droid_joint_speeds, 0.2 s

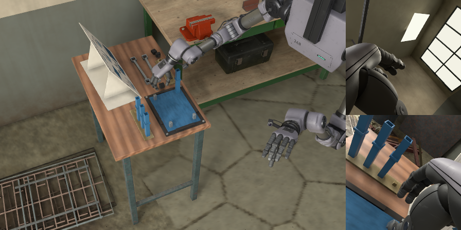R joints -2 40 102 26 -62 25, 482 -493 143, 1 0 -100, 97 -25 1, 41, tips 15 19 124, 23 75 126, 5 74 125, -11 40 66, -27 37 59. L joints 20 9 124 158 47 -167, 626 256 480, 83 35 -43, -44 -4 -90, 96, tips 15 12 123, 26 -105 124, 5 -106 125, -16 -106 122, -40 -102 103. Torso joints 547. Base. Camera 1343 612 1569, -42 -49 -76, -77 64 1

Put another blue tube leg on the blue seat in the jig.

[0.54, -0.17, -0.16, 0.02, -0.42, -0.24, 0.58, 0.000, 0.000, 0.000, 0.000, 0.000, 0.000, 0.000, 0.000, 0.000, 0.000, 0.000, 0.000, 0.000, 0.000, 0.000, 0.00, 0.00, 0.00, 0.00, 0.00, 0.00, 0.00, 0.000, 0.000, 0.000, 0.000, 0.000, 0.000, 0.000, 0.000, 0.000, 0.000, 0.000, 0.000, 0.000, 0.000, 0.000, 0.000, 0.000, 0.000, 0.00]
